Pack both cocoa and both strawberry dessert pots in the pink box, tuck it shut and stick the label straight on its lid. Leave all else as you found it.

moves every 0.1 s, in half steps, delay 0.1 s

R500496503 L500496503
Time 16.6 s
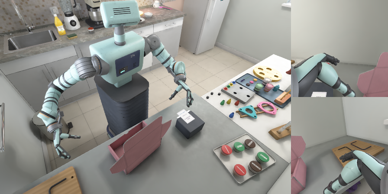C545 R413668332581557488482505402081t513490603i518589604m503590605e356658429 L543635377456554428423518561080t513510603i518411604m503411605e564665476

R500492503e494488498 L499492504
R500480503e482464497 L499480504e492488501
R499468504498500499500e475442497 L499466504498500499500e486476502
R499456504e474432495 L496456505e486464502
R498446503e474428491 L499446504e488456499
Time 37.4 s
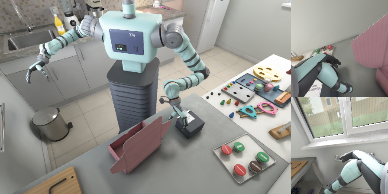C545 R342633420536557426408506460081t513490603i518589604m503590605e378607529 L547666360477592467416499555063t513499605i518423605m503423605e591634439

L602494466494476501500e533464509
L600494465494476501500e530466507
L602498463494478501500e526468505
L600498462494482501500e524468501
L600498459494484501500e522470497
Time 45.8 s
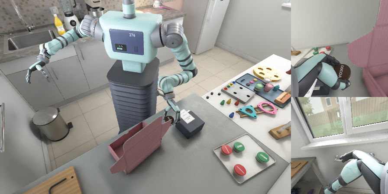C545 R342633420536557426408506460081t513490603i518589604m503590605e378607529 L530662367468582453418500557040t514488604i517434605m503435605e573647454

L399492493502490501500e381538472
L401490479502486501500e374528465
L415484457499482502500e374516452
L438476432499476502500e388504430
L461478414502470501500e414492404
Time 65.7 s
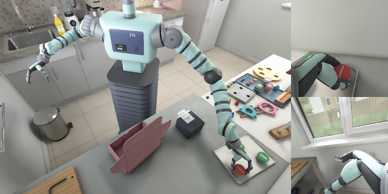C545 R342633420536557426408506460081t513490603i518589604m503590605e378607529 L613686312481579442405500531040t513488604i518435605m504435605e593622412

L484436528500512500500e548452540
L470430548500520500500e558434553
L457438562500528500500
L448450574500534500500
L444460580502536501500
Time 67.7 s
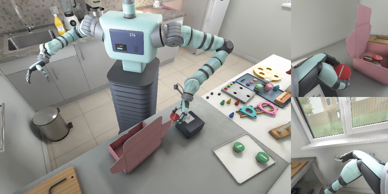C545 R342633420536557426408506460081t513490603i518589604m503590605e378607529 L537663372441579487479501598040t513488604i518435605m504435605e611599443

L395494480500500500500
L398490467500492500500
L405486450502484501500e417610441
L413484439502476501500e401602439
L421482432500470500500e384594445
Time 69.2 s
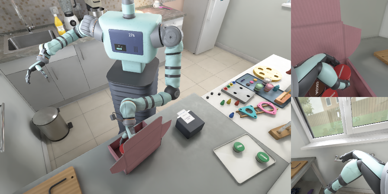C545 R342634420536557426408506460081t513490603i518589604m503590605e378607529 L476671330457579456429500571040t513488604i518435605m504435605e540648406

L509560502e504502501
L504540501
L504526501t501490499i500507499m500504499
L504514501t500496500i500502500m500501500
Lt500501500i500499500m500499500
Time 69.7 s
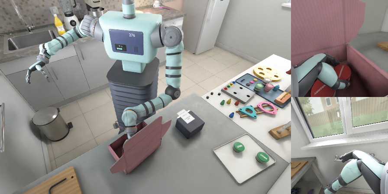C545 R342634420536557426408506460081t513490603i518589604m503590605e378607529 L477687330457579456429500570040t513488604i518435605m504435605e541648407

Lt499501500i500499500m500498500
Lt499502500i500498500m500498500
Lt500502500i500498500m500498500
Lt500505500i500494500m500495500
Li500494500m500494500
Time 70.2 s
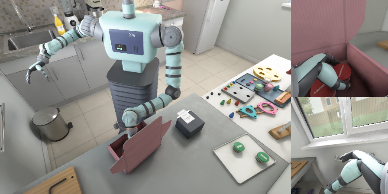C545 R342633420536557426408506460081t513490603i518589604m503590605e378607529 L477688330457579456429500570046t513491605i518432605m504432605e541648407

hold
hold
hold
hold
R516490482502496501500t500505501i500495501m500494500 L501484498
R533482462502490504500t500511501i500489501m500489500 L500470500
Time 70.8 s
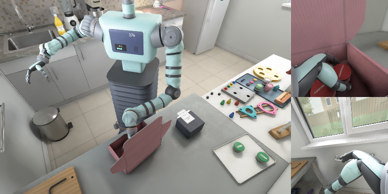C545 R342633420536557426409506460081t513490603i518589604m503589605e377608528 L477687330457579456429500570056t513495605i518426605m504426605e541648407

R547476443504484505500t500511501i500487501m500488500 L502460501
R558472431504480505500t500512500i500489500m500488500 L503450502e504498498
R564470423504478508500t500511500i500489500m500488500 L502440504e504498498
R565468421504478508500t500511500i500490500m500488500 L502434507500502500500e500500503
R565468421505478506500t500512500i500489500m500488500 L506432512e501502506
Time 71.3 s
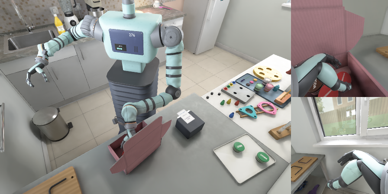C545 R357627402544562435417502445050t513507605i518570606m503570605e364609514 L477674331457579456429500571056t513495605i518426605m504426605e541648407

R565468421504478505500t500511500i500495500m500495500 L507434518497504500500
R565466421502478507500t500504500i500494500m500495500 L510438527497506500500
R566466424504478508500t500503500m500496500 L514444535499508502500t500497500i500502500m500503500
R567468423504478508500t500502499i500496499m500498499 L516454546498510503500t500491500i500508500m500508500e522508524
R567468423504478505500t501511498i500492498m500496499e469482390 L519464556495512504500t500488500i500511500m500512500e534508528
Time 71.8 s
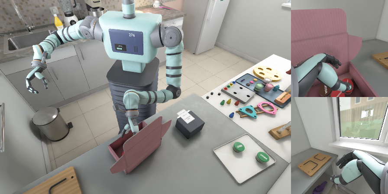C545 R373620382552567447428500430030t513518605i518560606m504560605e352604494 L479658337454578458433501574055t513494605i518427605m504427605e543649410

R565466421504478505500t500501500i500498500m500499500e481492387 L520468557496514505500t500489500i500512500m500512500e538508530
R567466423504476508500t500505499i500496500m500498500e492498382 L521466555496514505500t500498500i500502500m500501500e536504529
R568466421504476508500t499496501i500504501m500501501 L516464549496514505500t500493499i500504499m500502499e533500522
R568468421504478505500i500503500 L512466541498514509500t500497500i500503500m500503500
R568468421504478505500m500501500 L512472531500512507500t500498500i500503500m500502500
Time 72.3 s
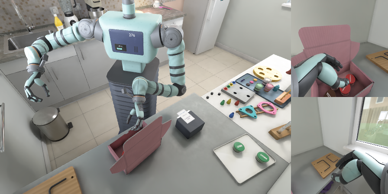C545 R391612360557573462445499417021t513523604i518555605m504558605e348601461 L483648352446575461443501582032t513483605i518438605m504438605e552651418

R568466421502478507500t500499500 L508478523499510504500t500494499i500506499m500504500
R567468423502478507500 L505488514t500499500i500501500m500501500
R565470429504478505500 L504494505500500503500t500501500i500499500
R555474441504482505500
R541480458502488504500 L500498503
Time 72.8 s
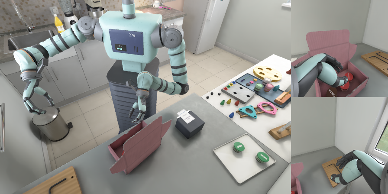C545 R409604339559578477463500407026t512520604i518558605m504559605e357599431 L484644357440572465448499585024t513478604i518443605m504442605e556651421

R523488479499494502500
R508494496
hold
hold
hold
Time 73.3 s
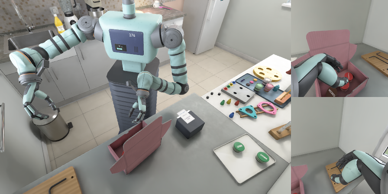C545 R414602333558579481469500405026t512520604i518558605m504559605e361597424 L484644357440572465448499585026t513480604i518441605m504442605e556651421

hold
hold
R503494502
hold
R500496503
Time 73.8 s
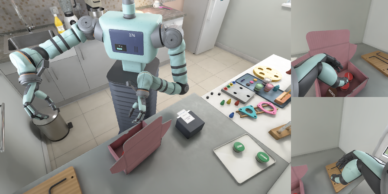C545 R415602333558579481469500405026t512520604i518558605m504559605e361597423 L484644357440572465448499585026t513480604i518441605m504442605e556651421

hold
hold
B500499502
B501495509
B502489519
B502483529
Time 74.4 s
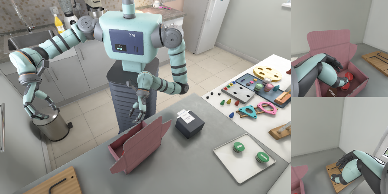C545 R416602332558579481470500405026t512520604i518558605m504559605e361597422 L485644357440572464447499585026t513480604i518441605m504442605e556651422

B503478537
B505474546
B506469554
B507465561
B507462566
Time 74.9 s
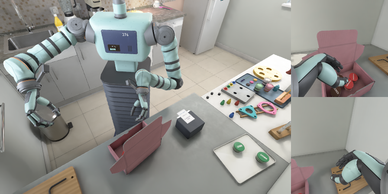C545 R423602325561579491485500401026t512520604i518558605m504559605e355597404 L488644360447572455434499575026t513480604i518441605m504442605e548651435

B508460571
B509458575
B509457577
B509456578
B509455578
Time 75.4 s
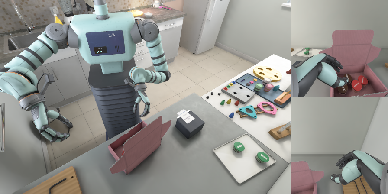C545 R440602313561579508513500401026t512520604i518558605m504559605e353597371 L492644365461572442416499554026t513480604i518441605m504442605e529651454

B509457576
B509459573
B508460569
B507463564
B507467558
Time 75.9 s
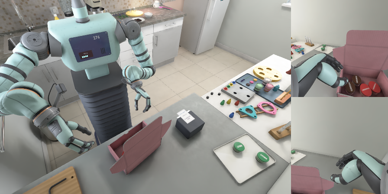C545 R459602307556579525541500409026t512520604i518558605m504559605e359597337 L495644371480572434404499528026t513480604i518441605m504442605e505651467

B506471551
B504475544
B503480535
B502486525
B501492515
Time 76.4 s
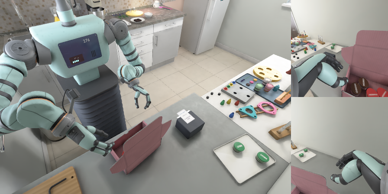C545 R473602305550579535558500418026t512520604i518558605m504559605e369597317 L496644376493572431400499509026t513480604i518441605m504442605e487651472

hold
hold
hold
hold
hold
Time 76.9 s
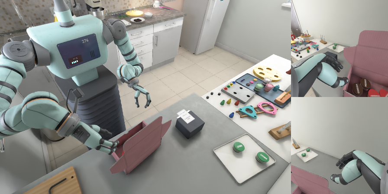C545 R475602306549579536560500420026t512520604i518558605m504559605e371597315 L496644377494572431400499507026t513480604i518441605m504442605e485651473

R508516509
R522538521
R532554531500498500500
R537560534
R535554530
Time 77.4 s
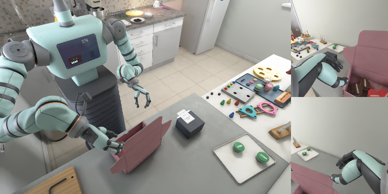C545 R479610310549579537560500420026t512520604i518558605m504559605e374602316 L496644377495572431400499507026t513480604i518441605m504442605e485651473

R528546526t500503500i500498500m500498500
R523538522t500504500i500496500m500495500
R519530519t500502500i500500501m500499500
R510516510t501505499i500497500m500499500
R502504504t500501500i500499500
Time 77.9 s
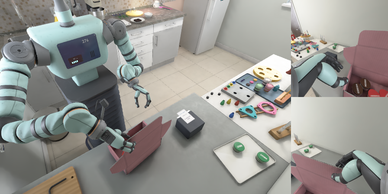C545 R487623316549579537561500420020t513523604i518556605m504556605e380610320 L496644377494572431400499507026t513480604i518441605m504442605e485651473

Rt500504499i500496499m500498500
Rt500500501i500498500
Rt500503500i500495500m500495500
hold
Rt500504500i500495500m500495500
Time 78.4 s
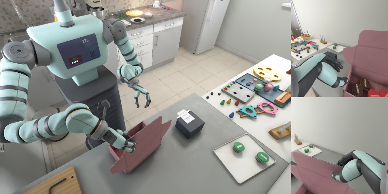C545 R488624317549579537560500420015t513526604i518552605m504554605e380610320 L496644377494572431400499507026t513480604i518441605m504442605e485651473

Ri500495500m500495500
Rt500503500i500495500m500495500
Rt500504500i500494500m500495500
Rt500504500m500495500
R498496503498500499500m500496500 L502496501
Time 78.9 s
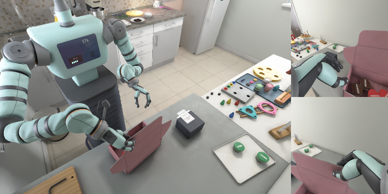C545 R488624317549579537560500420002t513531604i518545606m504546605e380610320 L496644377494572431400499507026t513480604i518441605m504442605e485651473

R494498508488500489500t500503498i500496498m500499499 L520492493503508500500
R491498513477500481500t501508497i499494497m500499498 L543488485507516500500
R488500516474500478500t501511496i499493497m500498498 L569482481509522502500e578460495
R487500518473500475500 L588474478509528502500
R487500518473500475500i499492497 L596468484506532499500
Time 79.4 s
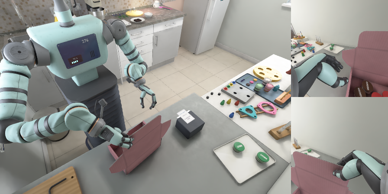C545 R486624318558577526559481422000t513532604i518543605m503544605e375616323 L505642374487575435402498517026t513480604i518441605m504441605e495646471

R486502519473500475500 L597468487503534500500
R483504523473500475500 L585484473500532497500
R481506523473500475500 L572502456496532495500
R482510521472500477500 L552512453495526494500
R483514520472500477500 L532514459495516494500
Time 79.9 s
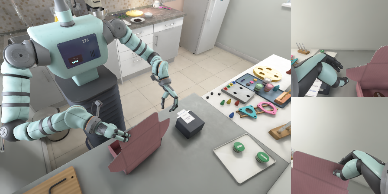C545 R483625322575565507551449431000t513533604i517544606m503544605e367630333 L529638366469577444412498547026t513480604i518441605m504441605e515630471

R483518520473500475500 L515510476495508496500
R487522518473500475500
R489526515474500478500t499508497
R491532513479500482500
R493536510485500487500t497506498m500497499
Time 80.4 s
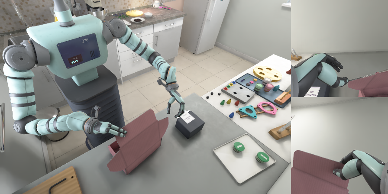C545 R478628328589545492535422449000t515535603i517546606m503545605e361647354 L533640361466576444416502554026t513480604i518441605m504441605e516629468

R495538506490500490500t498504499i500492497m500497499
R494538508494502495500t499501499i500497499m500499499
R492532511t501500500i500501500m500500499
R494528508502500501500t500499500m500501500
R499524502503500502500
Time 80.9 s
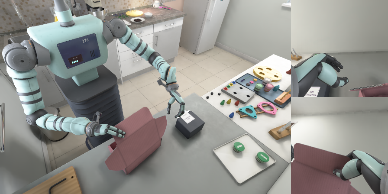C545 R476636330591539489531416455000t515534603i517547606m503546605e361652366 L534640360466576444416502554026t513480604i518441605m504441605e516629468

R504522498503500502500t500499500i500501500m500501500 L497496500
R505520496503500502500t500498500i499502500m500502500
R508524493506500505500t499491500i499510498m500509499
R513524489508500506500t498486501i500516498m501512499
R517522490508500506500t498489501i501514497m501512499
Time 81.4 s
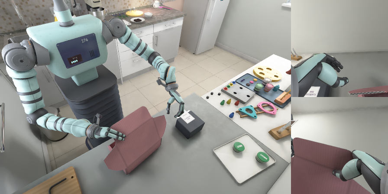C545 R476642330590543491533419452013t514528603i516554606m503553605e361652366 L533640361467576444416503554026t513480604i518441605m504441605e516629468

R513514492508500506500i501509498m500505500
R491492498
R466472505i501505500m500498500
R448454509t500505499i500500501m500501500
R434448509500502500500t500510499i500495502m500499500
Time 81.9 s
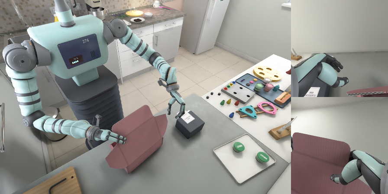C545 R473641329588546493536423448032t513520604i518568604m503560605e354649361 L534641360466576444416502554026t513480604i518441605m504441605e516629468

R421464506506506505500t501513498i500492501m500498500e424472482
R412484502513512509500t501509498
R414506499518516513500t500506498i500494499m500497499
R421522499521518515500t499489502i500497501m500500501
R436524495523518517500i500498501m500500501
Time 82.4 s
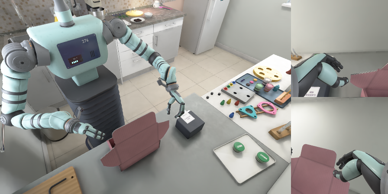C545 R451636329583555490537432437014t514533602i518559605m503558604e333642362 L534640360466576444416502554026t513480604i518441605m504441605e516629468

R454516488524518518500
R479504482525516516500
R503490472527514515500t500498500
R530476462529512514500
R549470454531508515500e574482416
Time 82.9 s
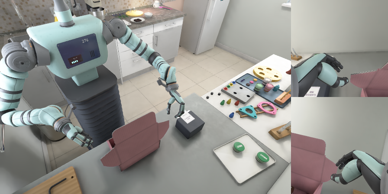C545 R443639325573568492535453419025t513521605i518558606m503558606e332639357 L534640360466576444416502554026t513480604i518441605m504441605e516629468

R554480443529502514500e571466410
R553494435531498512500
R546506427532494511500
R540514425530492510500
R532516436524494508500
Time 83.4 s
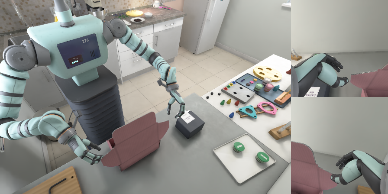C545 R459638306563576516539487409026t513520604i518558606m503558606e353628332 L534640360466576444416502554026t513480604i518441605m504441605e516629468

R523514452515494506500
R511508475508496503500
hold
hold
hold
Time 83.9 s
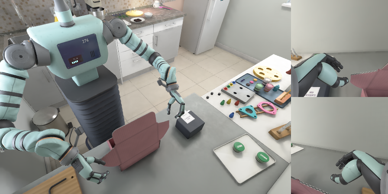C545 R463641298559576527543498410026t513520604i518558606m503558606e357624328 L534640360466576444416502554026t513480604i518441605m504441605e516629468

hold
L497498500
hold
L496496502
R499496502
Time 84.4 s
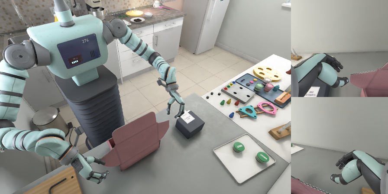C545 R463641298559576526543498410026t513520604i518558606m503558606e357624329 L533640360466576444416502554026t513480604i518441605m504441605e516629468

hold
hold
R496478512499506502500
R494458525498510503500
R493438540496512505500
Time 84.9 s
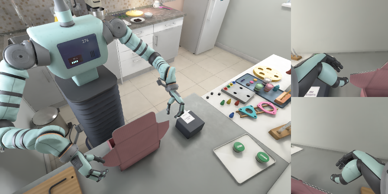C545 R462638300559577524540498408026t513520604i518558606m503558606e357624328 L533640360466576444416502554026t513480604i518441605m504441605e516629468

R493424550498516506500
R497420558495516506500
R503424564488514506500
R518442570483508503500
R530464571478500499500
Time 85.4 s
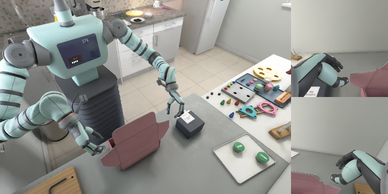C545 R462619314558581510527492404026t513520604i518558606m503558606e363619325 L533640360466576444416502554026t513480604i518441605m504441605e516629468

R529482561475492494500
R522492544478482489500
R508496523487476488500
R495496506494474488500
R497500500497476488500
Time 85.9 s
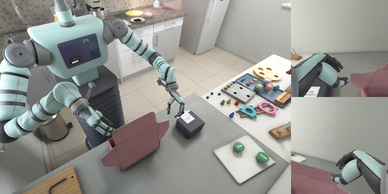C545 R469615326564577504538473412026t513520604i518558606m503558606e368621326 L533640360466576444416502554026t513480604i518441605m504441605e516629468

R504506501499484492500
R504506501498492496500
hold
L500498503
hold
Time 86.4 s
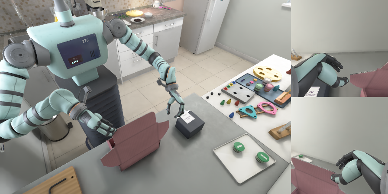C545 R469616326567574510546470417026t513520604i518558606m503558606e362621326 L533640360466576444416502554026t513480604i518441605m504441605e516629468

hold
hold
R496496502
hold
hold
R508506503503500500500e507498498
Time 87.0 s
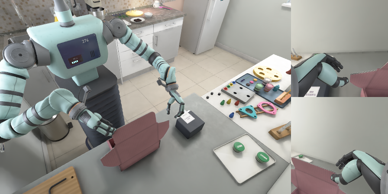C545 R469616326567574510546470416026t513520604i518558606m503558606e362621326 L533640360466576444416502554026t513480604i518441605m504441605e516629468

R518516503504500501500
R522522504
R524526505t500503500i500496500m500497500
R522524507i500497499m500498499
R518520506t501507499i500494499m500497499
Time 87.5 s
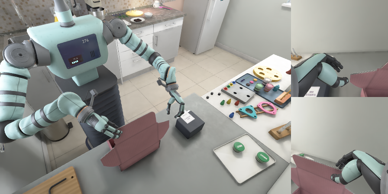C545 R475622326566574511546471416023t513522604i518556606m503557606e366623327 L533640360466576444416502554026t513480604i518441605m504441605e516629468

R509510504t500501500i500499500m500499500
Rt500503499i500497500m500499500
Rt500499500i500501500m500499500
Rt500502500i500498500
Rt500500501m500498500
Rt500503500i500496500m500496500
Rt500504500i500495500m500496500
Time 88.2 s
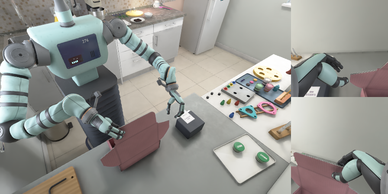C545 R477625327566574511546471416015t513526604i518552605m503554605e368625328 L533640360466576444416502554026t513480604i518441605m504441605e516629468

Rt500504500i500495500m500496500
Rt500504500i500495500m500496500
Rt500504500i500495500m500496500
Rt499504500i500495500m500495500
Rt499504500i500497500m500495500
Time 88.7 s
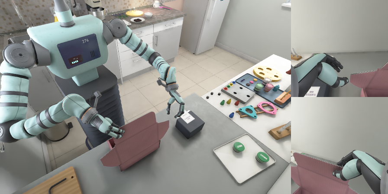C545 R477625327566574511546471416002t513531604i518545606m503547605e368625328 L533640360466576444416502554026t513480604i518441605m504441605e516629468

Rt500499500i500499499m500495500
Rt500504498i500496498m500500499
Rt501509497i499494498m500500499
R499498502498500499500t501514495i499494497m500499498
R496500505488500493500
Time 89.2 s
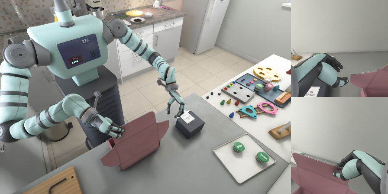C545 R477625327566574511546471416000t513531605i517542605m503545605e368625328 L533640360466576444416502554026t513480604i518441605m504441605e516629468

R493502510478500486500t501512496i500492497m500497499
R491502513471500481500
R491504513470500480500
R491506513470500480500e476528529
R491508516470500480500e476528532
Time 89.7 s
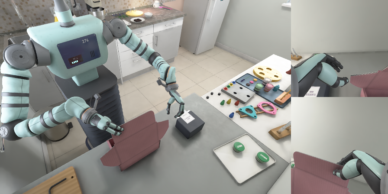C545 R475625329576564495540447425000t514533604i519544606m503544605e363632334 L533640360466576444416502554026t513480604i518441605m504441605e516629468

R490510517468500479500e476534539
R489514519468500479500e477536545
R488518516471500481500e478534546
R491520516475500484500e484530545
R496514509483500490500
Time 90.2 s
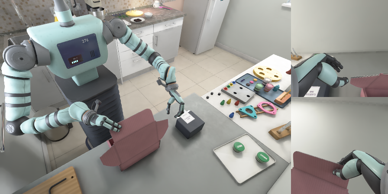C545 R473628333587546479528422444000t514533604i519545606m503544605e357640344 L533640361466576444416502554026t513480604i518441605m504441605e516629468

hold
hold
R502504497t498509497i498489496
hold
R501508498495500496500t499513495i497485494m501496498
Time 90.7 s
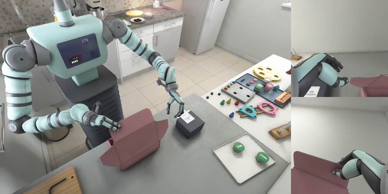C545 R472629334588542477525418448000t514534604i519545606m503544605e355642348 L533640360466576444416502554026t513480604i518441605m504441605e516629468

R499518502485502489500t499514494i497484493
R498526503482502487500
R499530502484500491500i499485494
R500532497489500495500t499512495m500494497
R501530496495500496500
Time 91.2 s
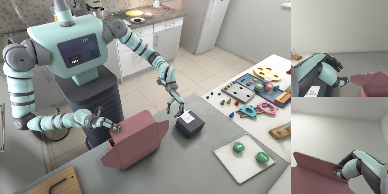C545 R472633335591531472518411459000t513535604i515545606m504546605e355646354 L533640361466576444416502554026t513480604i518441605m504441605e516629468

R502522494498500499500
Rt502515494i502488495
hold
hold
hold
